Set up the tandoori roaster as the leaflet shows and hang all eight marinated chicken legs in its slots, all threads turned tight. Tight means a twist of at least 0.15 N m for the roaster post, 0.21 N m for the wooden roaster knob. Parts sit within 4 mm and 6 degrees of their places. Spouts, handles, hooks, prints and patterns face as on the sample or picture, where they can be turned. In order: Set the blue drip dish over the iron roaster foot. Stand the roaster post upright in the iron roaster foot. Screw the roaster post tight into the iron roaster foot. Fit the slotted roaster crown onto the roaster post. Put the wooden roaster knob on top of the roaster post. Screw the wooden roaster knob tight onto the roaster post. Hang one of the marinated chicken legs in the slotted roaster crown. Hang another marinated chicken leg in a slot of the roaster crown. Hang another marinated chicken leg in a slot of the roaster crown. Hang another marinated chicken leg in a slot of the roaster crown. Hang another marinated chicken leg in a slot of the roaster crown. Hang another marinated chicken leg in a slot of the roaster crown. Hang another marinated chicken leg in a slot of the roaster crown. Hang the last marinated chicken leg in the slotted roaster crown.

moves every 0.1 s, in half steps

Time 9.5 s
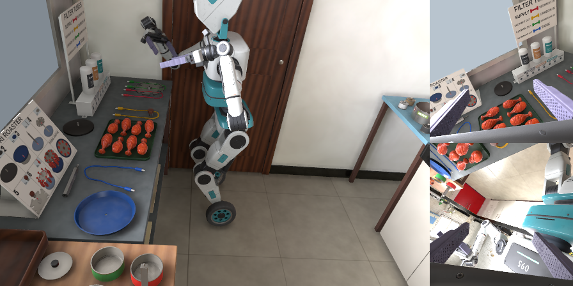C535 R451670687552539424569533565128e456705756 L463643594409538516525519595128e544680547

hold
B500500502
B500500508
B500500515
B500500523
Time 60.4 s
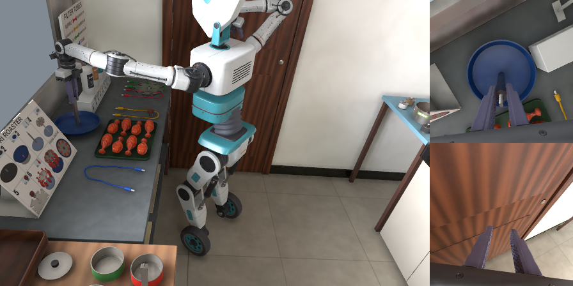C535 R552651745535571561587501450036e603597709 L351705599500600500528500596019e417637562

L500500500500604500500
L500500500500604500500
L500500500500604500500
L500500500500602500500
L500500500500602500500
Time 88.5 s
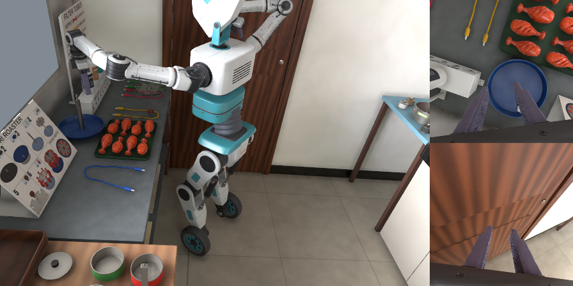C535 R552651745535571561587501450036e603597709 L367694610504599509550506414050e419636553

L547528595516474491500
L547528595516474491500
L547528595516472491500e494506515
L545528594516472491500
L545528594516472491500
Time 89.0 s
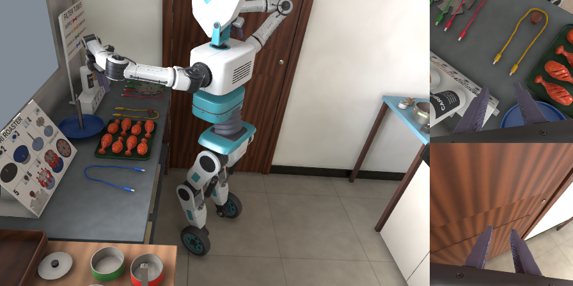C535 R551651745535571561587501450036e603597709 L378702634508597523570511429050e417638558

L544528595516474491500
L544526595516474491500
L545526594516472491500e494508527
L544526592516472491500e494508530
L542526594516474491500e494508537
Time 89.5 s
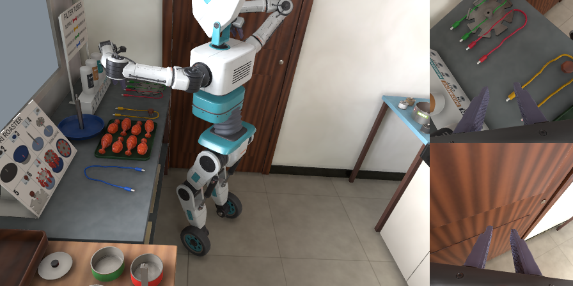C535 R552651745535571561587501450036e603597709 L392710662507591540588513454050e415641566

L542528594514474493500
L542528594514472493500
L544526592517472492500
L544526592517472492500
L541526593516472491500
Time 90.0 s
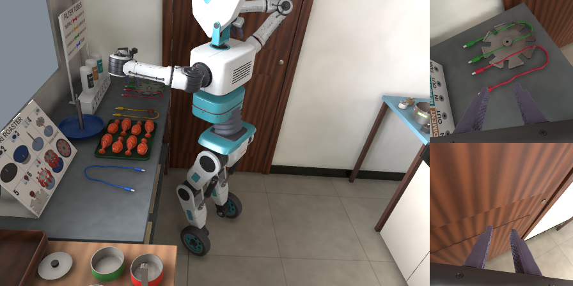C535 R552651745535571561587501450036e603597709 L403717686503585552597511477050e414644580

L541526593516472491500
L541526593514474493500e512500576
L540526590514474493500
L536522585514474493500
L531520572512478493500
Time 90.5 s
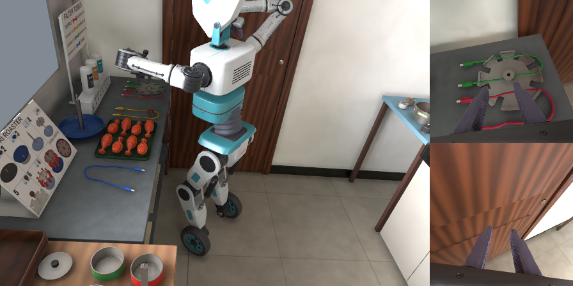C535 R552651745535571561587501450036e603597709 L415724711495577563600504503050e418646601

L524516557511482495500
L515512539507486497500
L508506524504492498500
L504502512503496499500
hold
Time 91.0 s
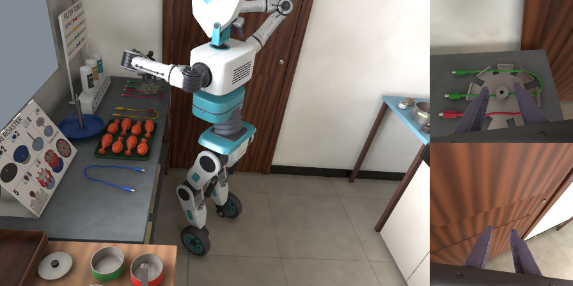C535 R552651745535571561587501450036e603597709 L420728724489573567599500516050e421650609

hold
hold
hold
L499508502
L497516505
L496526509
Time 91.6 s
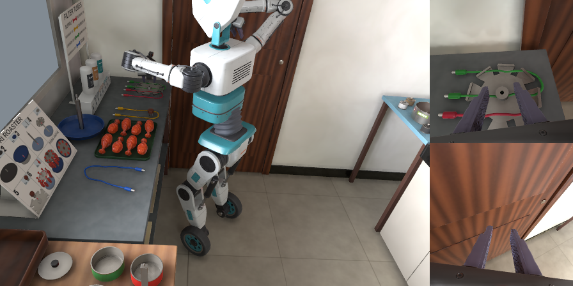C535 R552651745535571561587501450036e603597709 L420729724489573567599500516050e421651610

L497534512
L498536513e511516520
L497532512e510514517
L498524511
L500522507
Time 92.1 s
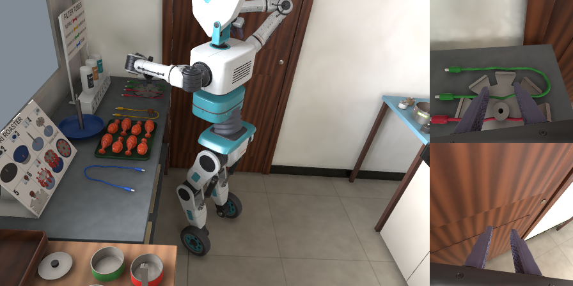C535 R552651745535571561587501450036e603597709 L419737727489573567599500516050e424657614

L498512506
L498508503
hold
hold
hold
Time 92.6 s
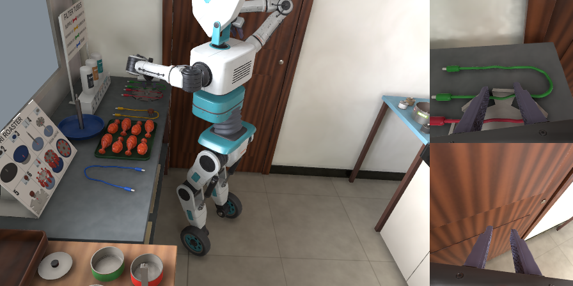C535 R552651745535571561587501450036e603597709 L419740728489573567599500516050e424658615

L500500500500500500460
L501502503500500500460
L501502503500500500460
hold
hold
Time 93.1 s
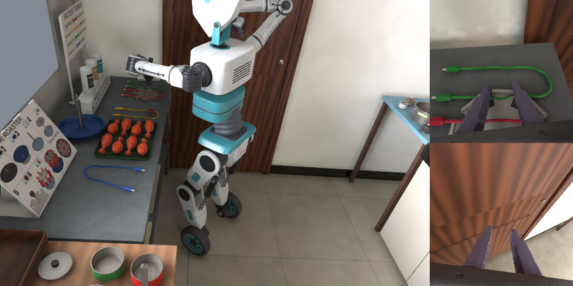C535 R552651745535571561587501450036e603597709 L419740728489573567599500516044e424658615

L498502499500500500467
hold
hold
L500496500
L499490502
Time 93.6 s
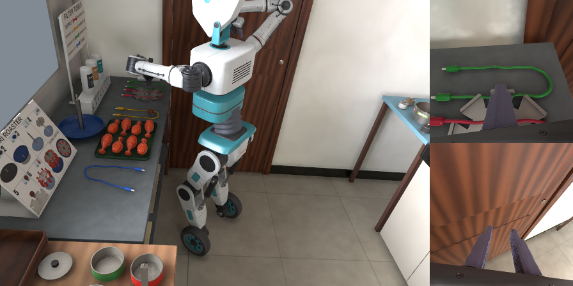C535 R552651745535571561587501450036e603597709 L419740728489573567599500516000e424658615

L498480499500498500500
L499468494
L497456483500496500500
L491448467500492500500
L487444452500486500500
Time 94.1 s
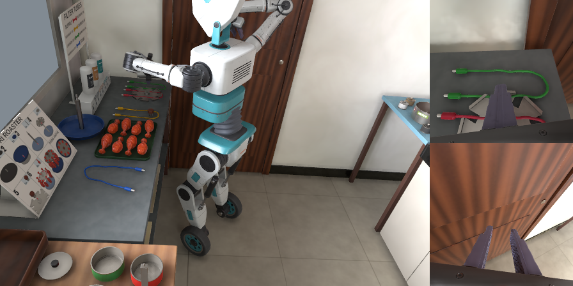C535 R552651745535571561587501450036e603597709 L418732726487573567598500519000e421652610

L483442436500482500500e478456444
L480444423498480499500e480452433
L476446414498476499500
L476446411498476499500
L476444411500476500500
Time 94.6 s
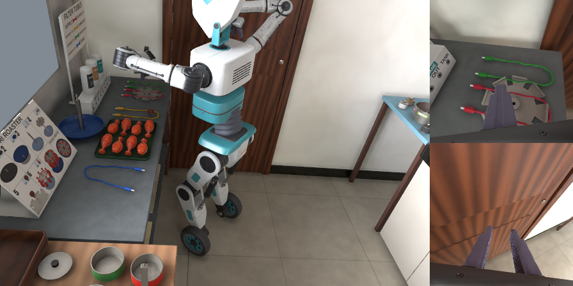C535 R552651745535571561587500450036e603598709 L413716706475573564593500537000e416641591

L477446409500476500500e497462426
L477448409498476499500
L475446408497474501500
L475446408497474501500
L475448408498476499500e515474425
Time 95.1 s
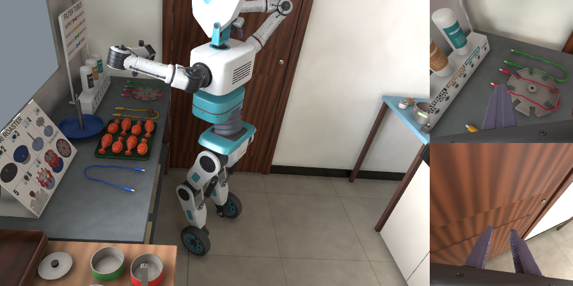C535 R552651745535571561587501450036e603597709 L406699678459573555580500560000e417633570

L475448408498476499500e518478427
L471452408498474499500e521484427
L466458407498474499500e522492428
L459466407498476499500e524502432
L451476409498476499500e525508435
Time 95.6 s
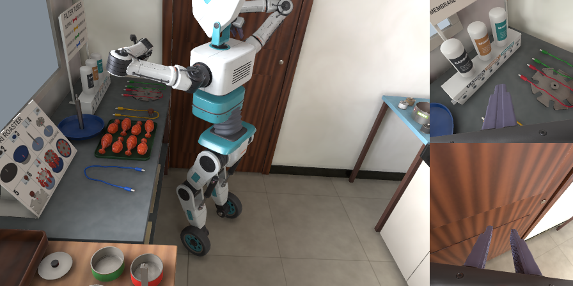C535 R552651745535571561587501450036e603597709 L397686653448573544564499577000e422630549

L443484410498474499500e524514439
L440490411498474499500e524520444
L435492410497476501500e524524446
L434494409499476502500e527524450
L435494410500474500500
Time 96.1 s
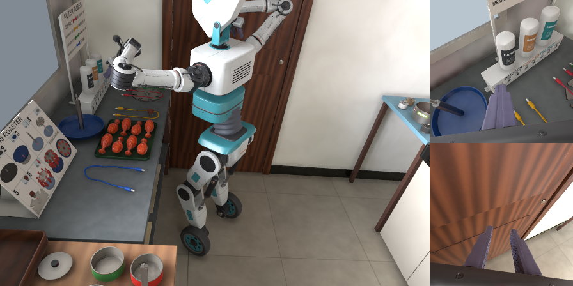C535 R552651745535571561587501450036e603597709 L382683630440573532547500588000e430636532

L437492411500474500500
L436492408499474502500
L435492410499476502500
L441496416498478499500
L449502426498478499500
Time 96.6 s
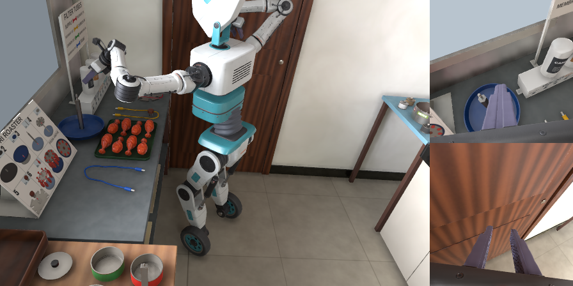C535 R552651745535571561587501450036e603597709 L363681603434573516523500597000e436642524

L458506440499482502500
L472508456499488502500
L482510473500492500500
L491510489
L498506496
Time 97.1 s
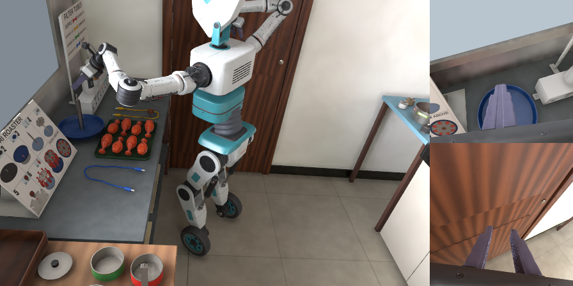C535 R552651745535571561587501450036e603597709 L356683593433574509513500599000e437645522

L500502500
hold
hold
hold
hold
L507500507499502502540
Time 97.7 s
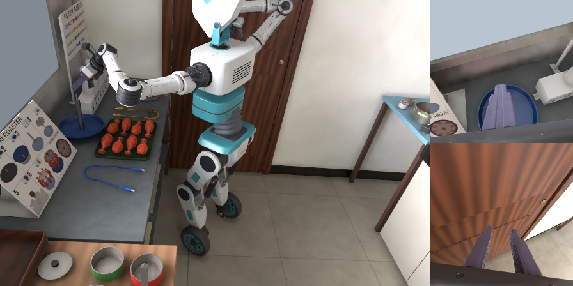C535 R552651745535571561587501450036e603597709 L356684593433573509513500599000e437645522

L515500517499504502540
L529500532500508500540
L542502545501512498540e498490503
L558504561500518500531e494488508
L568502575500520500500e488486514
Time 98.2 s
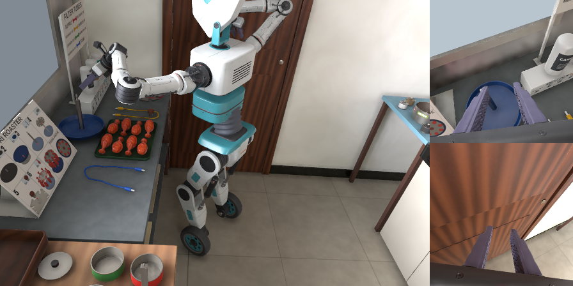C535 R552651745535571561587501450036e603597709 L367684605434573517525500597050e436643523

L573504581501522498500e485482519
L575504582501524498500
L576504583500524500500
L578506584500524500500
L575508585501522498500e473468547
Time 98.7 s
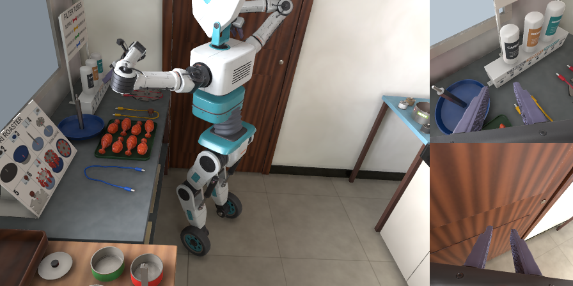C535 R552651745535571561587501450036e603597709 L388685628439573531545500589050e430638531

L571512584501522498500e473466554
L564520584500524500500e471474560
L554530588500524500500e468484565
L544540588501524498500e469494574
L536550590501524498500e471502575
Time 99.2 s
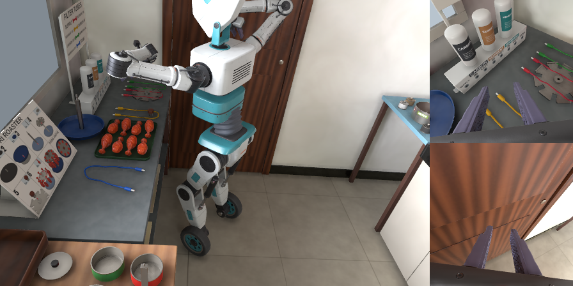C535 R552651745535571561587501450036e603597709 L404693652447573543563500577050e422631550

L531556589500524500500e473510579
L529558590500524500500e477516581
L527560591501524498500e480522579
L529560590503524499500e484530576
L527560588502524501500e489534577
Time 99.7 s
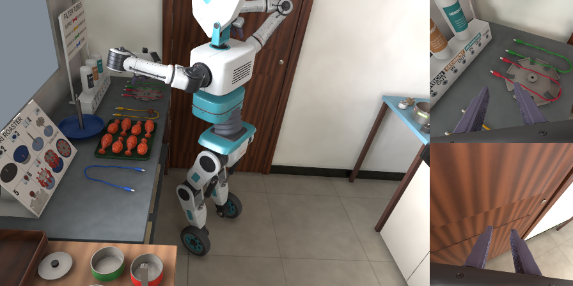C535 R551651745535571561587501450036e603597709 L411708675457573553577500563050e416636572

L527560588502522501500e493536578
L525558587500522500500e498536574
L524556582500522500500e503536567
L520548570502518501500e505532554
L515536556502514501500e507526546
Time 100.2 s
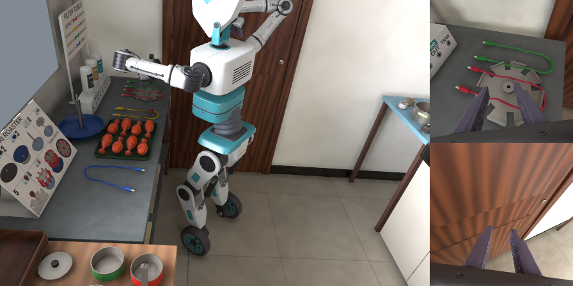C535 R551651745535571561587501450036e603597709 L419724698468573560588500547050e416645593

L510524538502510501500e506518531
L506516523500508500500
L500508510
hold
hold
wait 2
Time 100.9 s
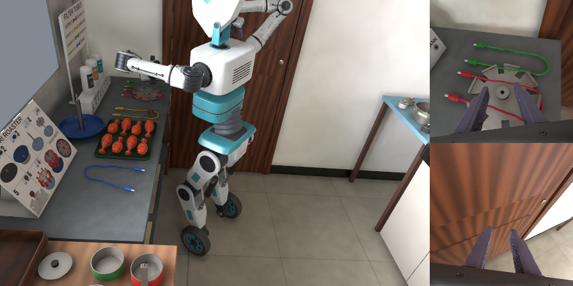C535 R552651745535571561587501450036e603597709 L420728704472573562591500541050e417648597

L499506502
L497514505
L495526511
L494536513
L494536513
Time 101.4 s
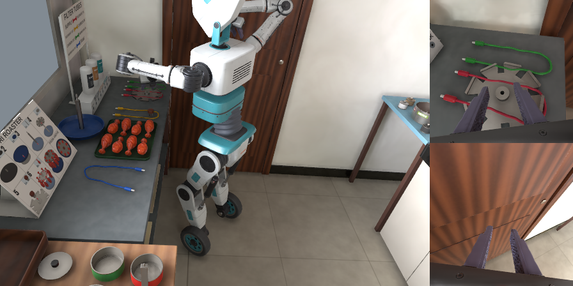C535 R552651745535571561587501450036e603597709 L420732706472573562591500541050e417652599

L495532511
L496524509
L498520506e503510507
L499514504e503504509
L498508503
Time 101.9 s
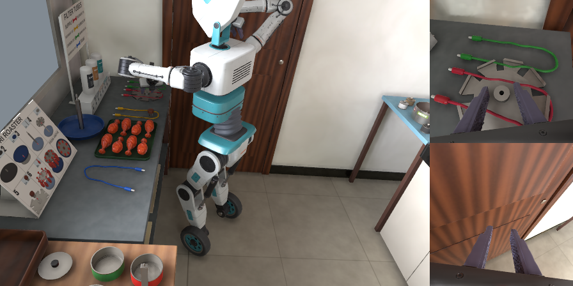C535 R551651745535571561587501450036e603597709 L418740708472573562591500541050e418656602

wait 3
L500500500500500500460
L500500500500500500460
L500500500500500500460
hold
L500500500500500500460
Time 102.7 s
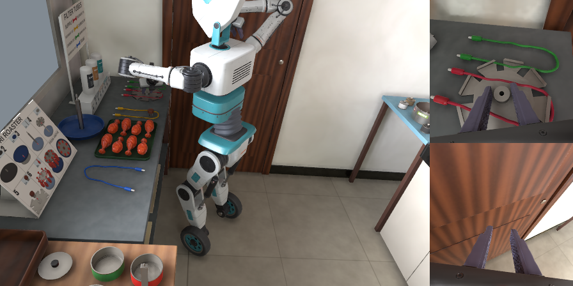C535 R552651745535571561587501450036e603597709 L418740708472573562591500541031e418656602

L500500500500500500469
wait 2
L500498500
L500492500
L499480497
L499466494500498500500
L495454487500494500500
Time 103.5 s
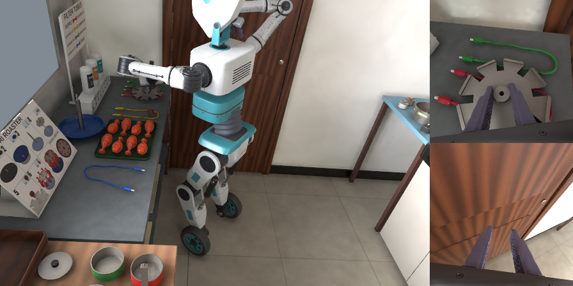C535 R551651745535571561587501450036e603597709 L418736708471573562591500542031e418654601

L492446473502492501500e492466473
L484440455502488501500e491458463
L480438440500482500500
L479440428498478499500
L476440421500476500500
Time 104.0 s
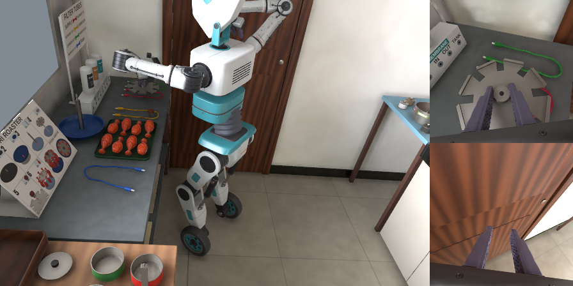C535 R551651745535571561587500450036e603598709 L414720694463573557584500554031e415644590

L474440417500474500500e498462438
L474442414500474500500e502460436
L474442414500474500500e506462434
L475440413498474499500
L475440413498474499500
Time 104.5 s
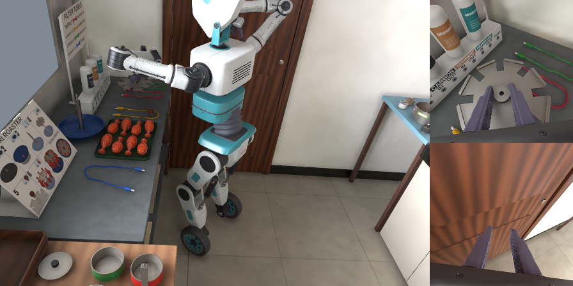C535 R551651745535571561587500450036e603597709 L407703671451573547569500573031e416634571

L474440414500474500500
L472442413499474502500e519476433
L469444414499474502500e521482437
L464452415500472500500e523488438
L456460415500472500500
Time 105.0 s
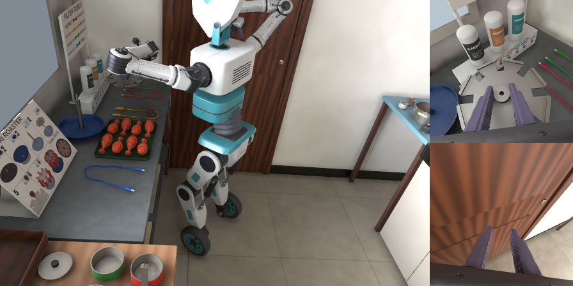C535 R552651745535571561587501450036e603597709 L400689650441573535551500586031e422629552

L448470416498474499500
L440480418500474500500
L434486416499474502500
L431488417499474502500e521516454
L430490418500474500500e521516459
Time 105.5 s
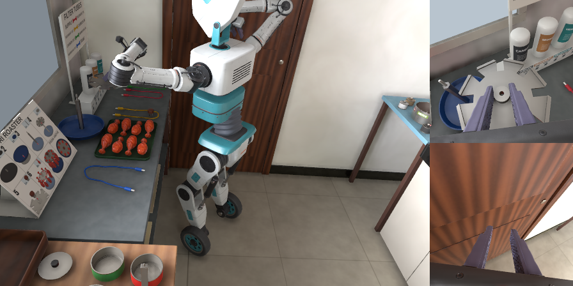C535 R551651745535571561587501450036e603597709 L382683624434573518526500596031e428634537

L431492420500474500500e518518466
L432492418499474502500e515516474
L431490420499476502500e514514476
L436494423500476500500e512514479
L444500433500478500500e507508490
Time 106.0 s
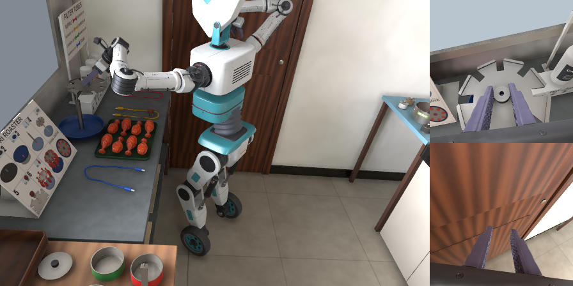C535 R551651745535571561587501450036e603597709 L365681604432574504505500600031e432638529

L456504448499484502500
L470506463499488502500
L482508476499492502500
L491508489
L497506498
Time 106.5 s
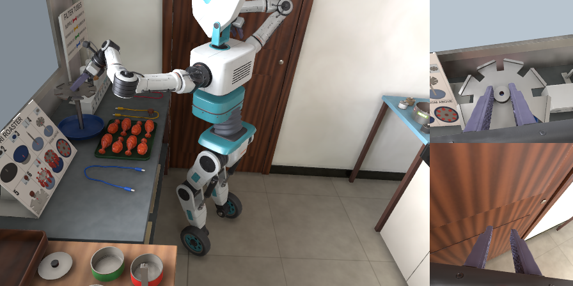C535 R551651745535571561587501450036e603597709 L356683592432573495493500600031e433640528

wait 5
L502498501
hold
hold
hold
L502502501
L501506503
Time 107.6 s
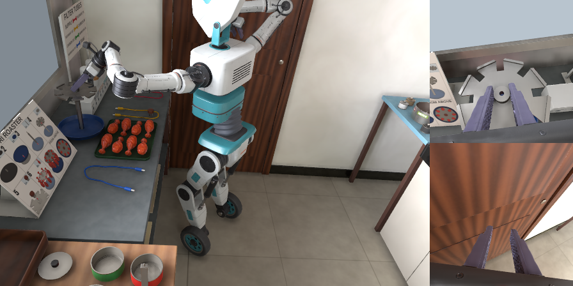C535 R551651745535571561587501450036e603597709 L356684592432573495493500600031e433640528

L499512502
L500516500
L501516498501500498500
L500512500
L500510500
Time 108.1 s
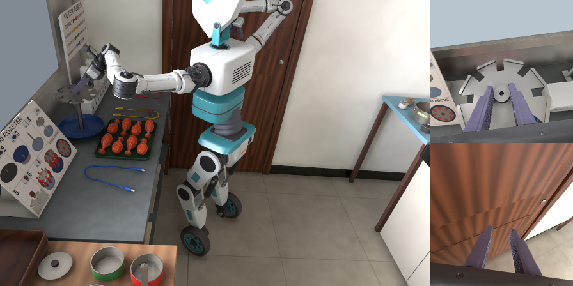C535 R552651745535571561587501450036e603597709 L356687593432574495493500600031e432641528

L500512500
L500514500500500500500
hold
L499514502
hold
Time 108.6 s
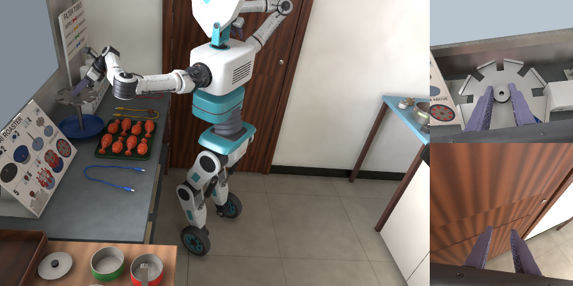C535 R551651745535571561587500450036e603597709 L356690592432574495492500600031e432642527

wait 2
L499500502
L499504502
L501512503
L501518503
L499518502
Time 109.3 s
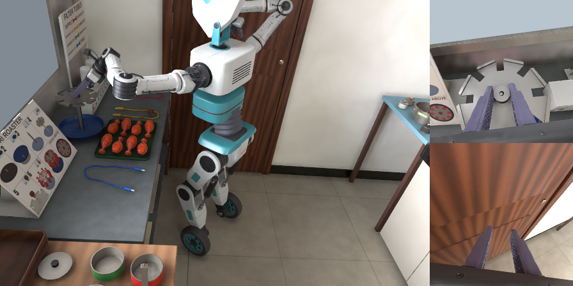C535 R551651745535571561587501450036e603597709 L356692592432573495492500600031e432642527

L499518502
L499514502
L499510502500500500519
hold
hold
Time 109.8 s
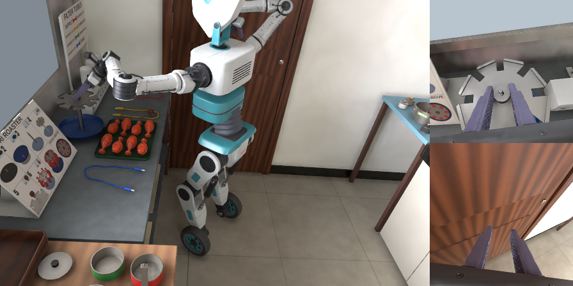C535 R552651745535571561587501450036e603597709 L356695592432573495492500600031e432643528

hold
hold
hold
hold
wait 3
L501502498
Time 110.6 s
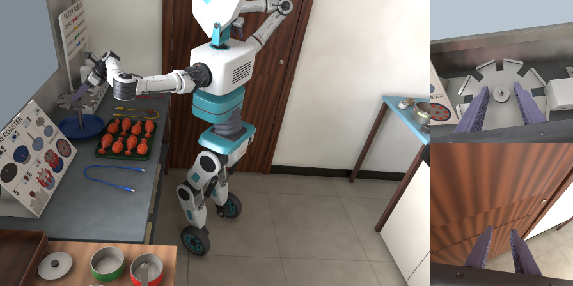C535 R552651745535571561587501450036e603597709 L356695593432573495492500600050e432643528

hold
hold
hold
L500494500
L503488499
L508478503
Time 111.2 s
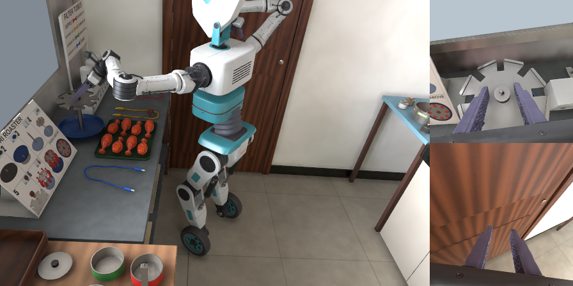C535 R551651745535571561587501450036e603597709 L356694592432574495492500600050e432643527

L513472506500500500503
L526468515
L541470525501502498500
L557478537501504496500e495480511
L572488547499504494500e489474519
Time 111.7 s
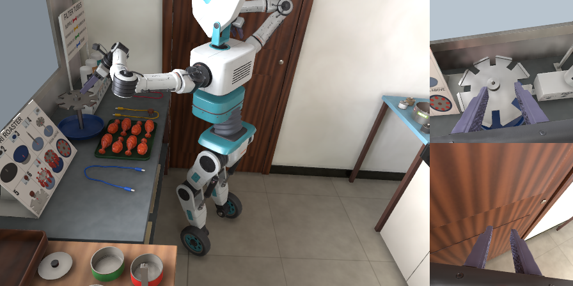C535 R551651745535571561587501450036e603597709 L367687599434575496495500600053e432640528

L581494555499504494500e483470532
L586498558499504494500
L588502560499504494500
L588508560500504493500
L584518557500506493500
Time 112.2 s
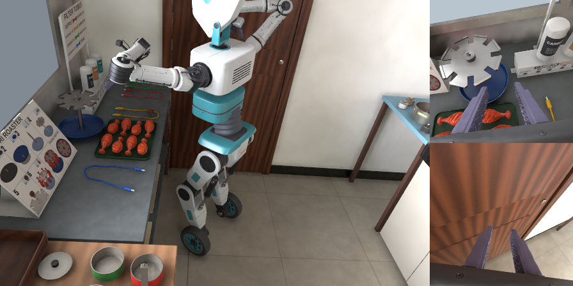C535 R552651745535571561587501450036e603597709 L391687615437578499499500600053e426632540

L581530555500506493500e477474562
L578544553502506494500e479478570
L573556549500504493500
L571564548500504493500
L569568547500506493500
